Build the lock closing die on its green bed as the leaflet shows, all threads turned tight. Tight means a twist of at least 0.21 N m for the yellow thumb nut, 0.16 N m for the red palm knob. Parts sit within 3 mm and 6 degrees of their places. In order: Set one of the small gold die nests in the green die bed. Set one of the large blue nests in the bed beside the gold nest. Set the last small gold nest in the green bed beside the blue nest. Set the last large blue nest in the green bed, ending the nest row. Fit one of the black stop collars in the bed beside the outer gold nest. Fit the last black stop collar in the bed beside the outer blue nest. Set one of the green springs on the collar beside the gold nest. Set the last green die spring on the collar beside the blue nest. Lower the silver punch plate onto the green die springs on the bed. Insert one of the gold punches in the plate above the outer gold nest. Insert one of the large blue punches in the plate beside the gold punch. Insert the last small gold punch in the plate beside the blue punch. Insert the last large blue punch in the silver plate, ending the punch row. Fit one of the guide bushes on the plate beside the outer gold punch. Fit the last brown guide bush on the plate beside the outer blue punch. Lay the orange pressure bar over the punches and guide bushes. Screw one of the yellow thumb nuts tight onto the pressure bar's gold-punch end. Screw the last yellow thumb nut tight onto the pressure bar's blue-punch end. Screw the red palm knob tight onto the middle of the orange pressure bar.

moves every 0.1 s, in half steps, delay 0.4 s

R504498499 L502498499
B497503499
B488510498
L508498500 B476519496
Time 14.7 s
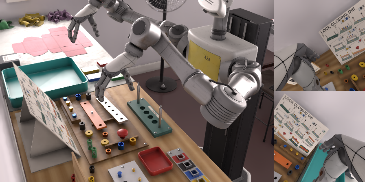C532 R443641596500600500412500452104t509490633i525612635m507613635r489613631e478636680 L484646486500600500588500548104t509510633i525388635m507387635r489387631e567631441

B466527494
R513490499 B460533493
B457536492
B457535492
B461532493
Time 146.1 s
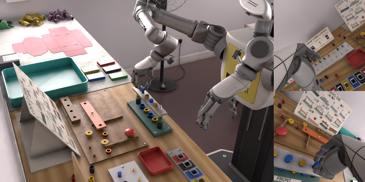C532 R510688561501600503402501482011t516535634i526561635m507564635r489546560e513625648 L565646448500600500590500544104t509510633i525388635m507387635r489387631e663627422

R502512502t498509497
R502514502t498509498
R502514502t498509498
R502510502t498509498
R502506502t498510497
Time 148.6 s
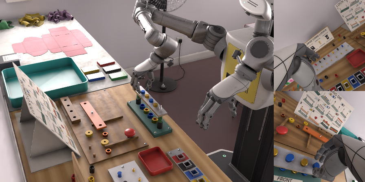C532 R509689561501600503402501482024t515530634i526569635m507570635r489545565e512627648 L565646448500600500590500544104t509510633i525388635m507387635r489387631e663627422

R434516422498490502500r500500501
R436518422498490502500
R434518422496490501500
R432518422495490503500
R434522422495490503500
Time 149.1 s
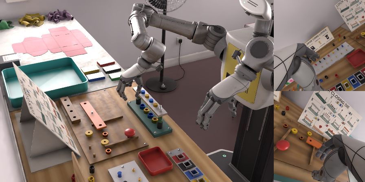C532 R495689543501600503403502475038t514524634i526578635m507578635r489543571e509628637 L565646448500600500590500544104t509510633i525388635m507387635r489387631e663626422

R437530425495492503500
R450544441497494504500
R465558461498494502500
R481554480
R493542495
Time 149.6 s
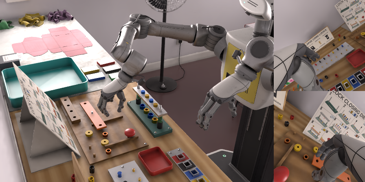C532 R476695521501600502406501466038t514524634i526578635m507578635r489544571e506635619 L565646448500600500590500544104t509510633i525388635m507387635r489387631e664626422

R500528500
R502516502
R502508502
hold
hold
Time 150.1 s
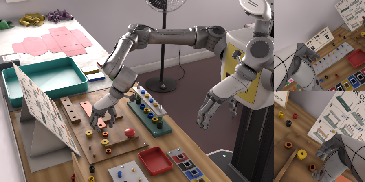C532 R469707513501600501407501463038t514524634i526578635m507578635r489544571e505644609 L565646448500600500590500544104t509510633i525388635m507387635r489387631e664626422

hold
R502508502t500502500i500498500m500498500
R502520502t501505500i500496500m500495500
R500524502
R500518502t501504500i500496500m500495500
R502512502t501503500i500496500m500495500
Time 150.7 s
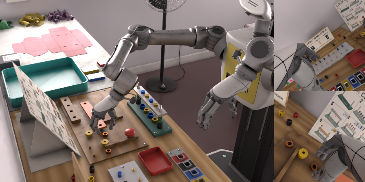C532 R469710513500600501407500463038t514524634i526578635m507578635r489544571e505645609 L565646448500600500590500544104t509510633i525388635m507387635r489387631e664626422

Rt500503500i500496500m500495500
R501502504t501503500i500496500m500495500
Rt501503500i500496500m500495500
Rt501503500i500496500m500495500
R502498502t501504500i500496500m500495500
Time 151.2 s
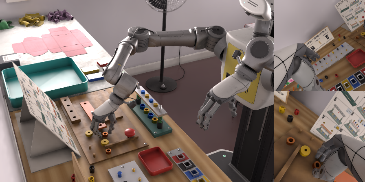C532 R469715513500600501407500463026t515529634i526572635m507571635r489544571e505648608 L565646448500600500590500544104t509510633i525388635m507387635r489387631e664626422

Rt500499500i500496500m499500500
Ri500496500
Ri500496500m500501499
Ri500496500
Ri500495500
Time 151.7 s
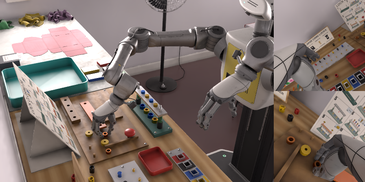C532 R469715513500600500407500463017t516532634i526566635m507565636r489544571e505648609 L565646448500600500590500544104t509510633i525388635m507387635r489387631e664626422

Rt500503500i499499500m500499500
Rt501508498i499499499m500497499r500500498
R502496502t501509498r500500497
R504480503t501508498i499497498m500497499r500500497
R507460503t500507499i499495499m500496499r500500497
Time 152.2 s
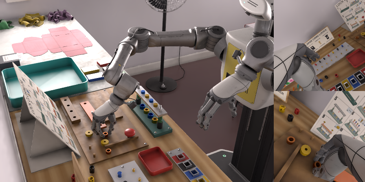C532 R469715513500600501407500463017t515531634i526561636m507566635r489544571e505648609 L565646448500600500590500544104t509510633i525388635m507387635r489387631e664626422

R535446509t500509498i499494498m500495498r500500497
R564442515t500510498r500500497
R582444520t501511497m499495498r500500497
R588446519500500500500t501512497i499494498m499494498r500501497
R592448520t501514496r500501497
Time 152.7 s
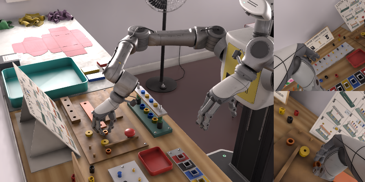C532 R469713513500600501407500463014t516533634i526562635m507565635r489544568e505646609 L565646448500600500590500544104t509510633i525388635m507387635r489387631e664626422

R592448520t501514496i498493498r500501497
R592448520t501514496m500493497r500501498
R594448520t500513496
R594448520t500513496r500501499
R590450521t500513496r499501499
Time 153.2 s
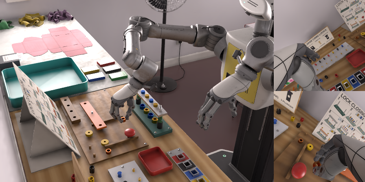C532 R491697517499600500407499463013t516533634i526561635m506564635r489544563e506635614 L565646448500600500590500544104t509510633i525388635m507387635r489387631e664626422

R582454520t500513496i499493497
R570462516t500513496
R551484512t500514496
R531504508t500514496
R515512505t500511497i499495498m500495498
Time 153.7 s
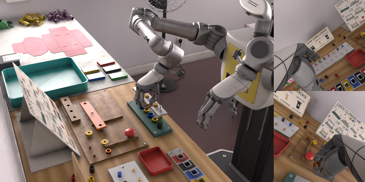C532 R513685522499600500407499463013t516534634i525561636m507564635r489546561e508625613 L565646448500600500590500544104t509510633i525388635m507387635r489387631e664626422

R506510503t499509498i499496499
R502506502t499509498
Rt499509497
Rt499510497m499496498
Rt499510497
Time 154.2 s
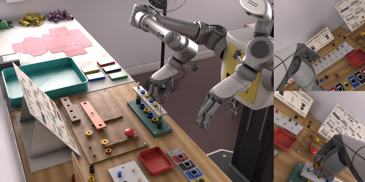C532 R528680525500600500407500463013t516533634i526561635m507564635r488546560e509621610 L565646448500600500590500544104t509510633i525388635m507387635r489387631e663626422

Rt499510497
R502500502500500502500t499509497
R502504502499500504500t499509497
R502508502t499509498i499495498
R502510502500500502500t498509498
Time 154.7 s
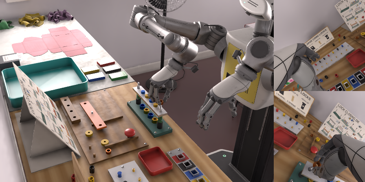C532 R528681525500600500407500463013t516533634i526561635m507564635r488546560e509622610 L565646448500600500590500544104t509510633i525388635m507387635r489387631e663626422

R502512502t498509498
R502516502t498510498
R502520502t498510498
R502522502t498510498
R502522502t498510497
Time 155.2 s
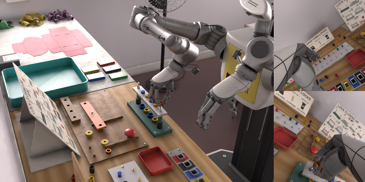C532 R528683525498600500407498463013t516533634i526561635m506564635r488546560e509622609 L565646448500600500590500544104t509510633i525388635m507387635r489387631e663626422

R502520502t498510497
R500516502t498510497
R500510502t498509497
R501504504t498509498
Rt497509498
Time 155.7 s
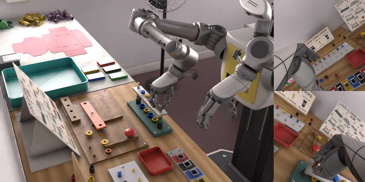C532 R528689524498600500407498463013t516533634i526561635m506564635r488546560e508625608 L565646448500600500590500544104t509510633i525388635m507387635r489387631e663626422

R502500502t497510498
Rt497510497
Rt497510497
Rt497510497
R500498502t498506498i500497499m500497499
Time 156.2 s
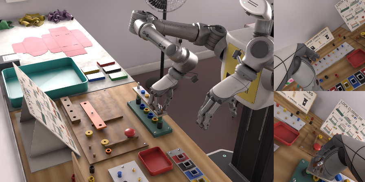C532 R528692525498600500407498463013t516533634i526561635m506564635r488546560e508627608 L565646448500600500590500544104t509510633i525388635m507387635r489387631e663626422

Rt500501500i500499500m500499500
Rt500499500i500501500m500501500
R502498502
Rt500499500i500501500m500501500
Rt500499500i500502500m500501500
Rt499496500i500504500m500504500
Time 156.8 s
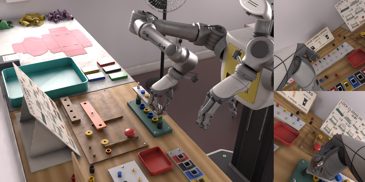C532 R528692524498600500407498463014t516533634i526561635m506565635r488546560e508627607 L565646448500600500590500544104t509510633i525388635m507387635r489387631e663626422

hold
Rt500499500i500505500r500499504
R500486502i500506500m500502500r500499506
R500464502t500498500i500508500m500505500
R485450491t499494500i500509500m501508500r501499506
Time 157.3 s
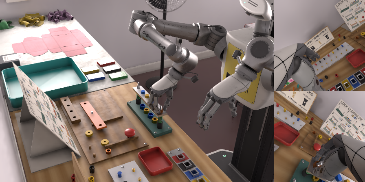C532 R528692524498600500407498463019t515530634i526564635m506567635r488546560e508627607 L565646448500600500590500544104t509510633i525388635m507387635r489387631e663626422

R461450472500498500500t499495500r501499505
R437474457498496500500r501499504
R422510448498496500500r500499502
R417536445
R417544443500498500500
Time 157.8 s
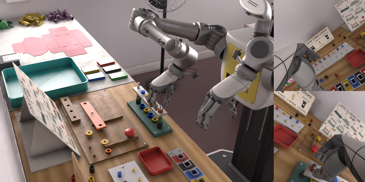C532 R527687524498600500407498463028t515528634i526572635m506572635r488545566e509624608 L565646448500600500590500544104t509510633i525388635m507387635r489387631e663626422

R417546443498496500500
R417546443498496502500
R417544445498496502500
R417546443
R421544446498498502500
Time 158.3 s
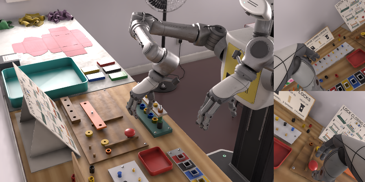C532 R506688509499600501408500460038t514524634i526577635m507578635r489543571e508629604 L565646448500600500590500544104t509510633i525388635m507387635r489387631e663626422

R430540452498496502500
R446536465
R469536480
R487530491
R496520499
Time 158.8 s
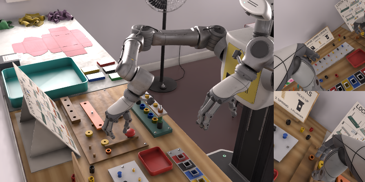C532 R483700493500600501410501457038t514524634i526577635m507578635r489543571e509640591 L565646448500600500590500544104t509510633i525388635m507387635r489387631e664626422

R499510504
hold
hold
hold
R502510500t501505500i500497500m500497500
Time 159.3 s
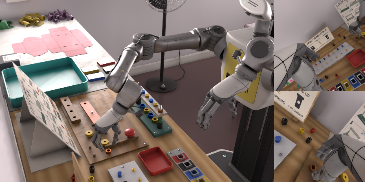C532 R474709487500600500410500456038t514524634i526577635m507578635r489543571e511647585 L565646448500600500590500544104t509510633i525388635m507387635r489387631e664626422

R502520502t501506500i500495500m500495500
R502522502t501506500
R502518502t501505500i500495500m500495500
R502512502t501504500i500495500m500495500
R502506502t501504500i500495500
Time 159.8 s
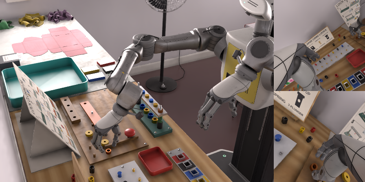C532 R475711487499600500410500456034t514526634i526576635m507576635r489543571e511648585 L565646448500600500590500544104t509510633i525388635m507387635r489387631e664626422

Rt501504500i500495500m500495500
R501500504t501504500i500495500m500495500
Rt501504500i500495500m500495500
Rt500499500i500495500m500501500
Rt500502499i499499499m500499499
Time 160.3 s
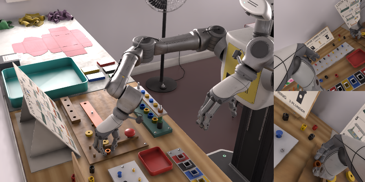C532 R475715487499600500410500456019t516533634i526568635m507569635r489543571e511650584 L565646448500600500590500544104t509510633i525388635m507387635r489387631e664626422

Rt501508498i499498499m499496499
Rt502514496i499497498m499494498r500500497
Rt501513497
Rt501511497i499496499r500500497
Rt501511497i499495499m500494498r500500497
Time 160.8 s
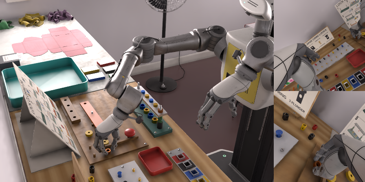C532 R475715487499600500410499456016t516533635i526563635m507567635r489543571e511650585 L565646448500600500590500544104t509510633i525388635m507387635r489387631e664626422

Rt501510497r500500497
R502496502t500510497r500500497
R503478505t500510497r500501497
R504458511t500510497m500494497r500501497
R514450541t500511497r500501497
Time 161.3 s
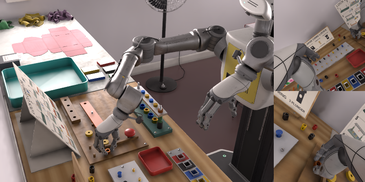C532 R475715487499600500410499456013t516536634i526564635m506566636r489543567e511650585 L565646448500600500590500544104t509510633i525388635m507387635r489387631e664626422

R524452574t500511497r500501498
R531456592t500511497r500501498
R534460598t500513496i499495498m500493497r500501499e483480590
R536462599t500514496i499494498m500492497r500502499e488480591
R536464601501500496500t500515495
